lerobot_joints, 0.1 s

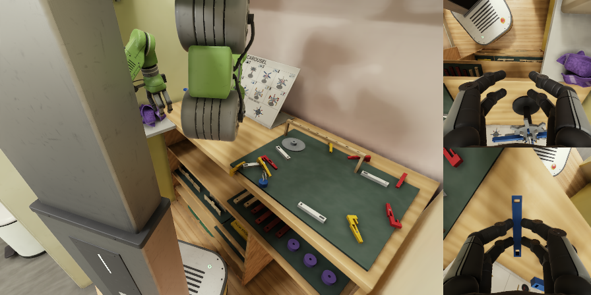R joints -10 -18 65 68 115 153 23, 463 -134 111, 0 -1 -100, -20 98 -1, 9, tips 18 -12 145, 18 13 145, -18 12 145, -18 -12 145. L joints -9 -49 77 94 115 157 -1, 365 141 156, 10 -6 -99, 56 83 0, 38, tips 18 27 147, 18 -27 147, -18 -27 147, -18 27 147. Torso joints 750. Base. Camera -326 -342 558, 76 25 -60, 31 -95 0
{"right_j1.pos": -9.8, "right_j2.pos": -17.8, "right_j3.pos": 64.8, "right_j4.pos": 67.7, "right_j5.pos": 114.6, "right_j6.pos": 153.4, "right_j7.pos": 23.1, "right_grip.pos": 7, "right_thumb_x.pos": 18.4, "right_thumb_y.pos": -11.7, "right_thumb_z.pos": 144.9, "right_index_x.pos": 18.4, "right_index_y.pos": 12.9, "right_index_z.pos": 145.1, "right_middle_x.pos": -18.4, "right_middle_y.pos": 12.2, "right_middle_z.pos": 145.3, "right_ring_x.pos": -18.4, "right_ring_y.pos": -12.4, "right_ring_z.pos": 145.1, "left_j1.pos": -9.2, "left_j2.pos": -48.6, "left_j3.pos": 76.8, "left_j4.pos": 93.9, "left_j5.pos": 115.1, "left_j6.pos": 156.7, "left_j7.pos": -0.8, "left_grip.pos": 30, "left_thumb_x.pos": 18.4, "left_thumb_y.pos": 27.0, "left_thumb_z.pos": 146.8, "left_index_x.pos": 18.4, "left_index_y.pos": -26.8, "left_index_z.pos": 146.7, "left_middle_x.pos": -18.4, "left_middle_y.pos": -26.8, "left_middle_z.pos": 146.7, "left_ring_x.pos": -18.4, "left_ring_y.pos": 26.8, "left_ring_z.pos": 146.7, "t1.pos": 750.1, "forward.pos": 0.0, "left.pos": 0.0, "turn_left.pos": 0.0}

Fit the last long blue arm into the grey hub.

{"right_j1.pos": -17.6, "right_j2.pos": -12.6, "right_j3.pos": 65.4, "right_j4.pos": 64.3, "right_j5.pos": 108.7, "right_j6.pos": 160.9, "right_j7.pos": 35.0, "right_grip.pos": 0, "right_thumb_x.pos": 18.4, "right_thumb_y.pos": 10.2, "right_thumb_z.pos": 132.9, "right_index_x.pos": 18.4, "right_index_y.pos": -19.1, "right_index_z.pos": 126.1, "right_middle_x.pos": -18.4, "right_middle_y.pos": -20.7, "right_middle_z.pos": 125.3, "right_ring_x.pos": -18.4, "right_ring_y.pos": 19.6, "right_ring_z.pos": 126.1, "left_j1.pos": -9.1, "left_j2.pos": -48.5, "left_j3.pos": 76.8, "left_j4.pos": 93.8, "left_j5.pos": 115.2, "left_j6.pos": 156.7, "left_j7.pos": -0.8, "left_grip.pos": 30, "left_thumb_x.pos": 18.4, "left_thumb_y.pos": 27.1, "left_thumb_z.pos": 146.8, "left_index_x.pos": 18.4, "left_index_y.pos": -26.8, "left_index_z.pos": 146.9, "left_middle_x.pos": -18.4, "left_middle_y.pos": -26.8, "left_middle_z.pos": 146.9, "left_ring_x.pos": -18.4, "left_ring_y.pos": 26.8, "left_ring_z.pos": 146.9, "t1.pos": 750.1, "forward.pos": 0.0, "left.pos": -0.1, "turn_left.pos": 0.0}
